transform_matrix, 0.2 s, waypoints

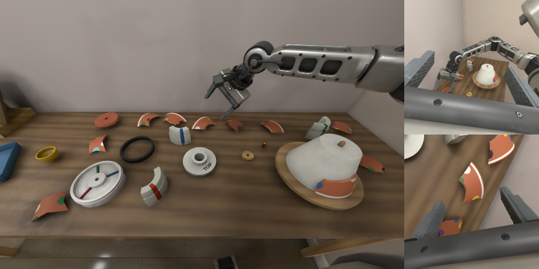R 549 -142 153, 36 38 -85, 70 49 52, 86. L 320 135 519, 18 -98 -7, -96 -16 -23, 110. Base. Head -10 44. Camera 121 -14 433, 71 -13 -69, -17 -98 0
right matrix: -0.611 0.703 0.363 0.549 0.787 0.490 0.375 -0.142 0.086 0.515 -0.853 0.153; gripper: 0.086
left matrix: -0.219 -0.959 0.182 0.320 -0.109 -0.161 -0.981 0.135 0.970 -0.235 -0.069 0.519; gripper: 0.110
base: 0.000 0.000 0.000
head: -0.175 0.768

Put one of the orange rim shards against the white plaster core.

right matrix: -0.656 0.693 0.300 0.570 0.755 0.591 0.286 -0.123 0.021 0.414 -0.910 0.126
left matrix: -0.220 -0.959 0.181 0.320 -0.109 -0.160 -0.981 0.135 0.970 -0.235 -0.069 0.519
head: -0.175 0.767
